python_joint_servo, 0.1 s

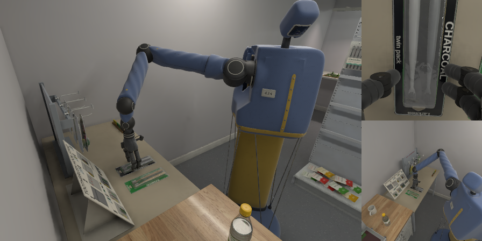R joints 36 102 -66 111 -60 -1 49, 402 -756 852, 0 0 -100, 61 79 0, 64, tips 0 -44 176, 15 43 178, -15 43 178. Torso joints 749. Base. Camera 1246 -245 1582, -87 -23 -43, -26 96 2
arm.servo_j([0.637, 1.776, -1.146, 1.940, -1.050, -0.022, 0.859])
arm.gripper.move(0.064)
arm.move_thumb(0.000, -0.044, 0.176)
arm.move_index(0.015, 0.043, 0.178)
arm.move_middle(-0.015, 0.043, 0.178)
torso.move(0.749)
base.move(0.000, 0.000, 0.000)

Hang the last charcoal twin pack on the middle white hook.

arm.servo_j([0.633, 1.772, -1.152, 1.937, -1.039, -0.029, 0.857])
arm.gripper.move(0.065)
arm.move_thumb(0.000, -0.043, 0.176)
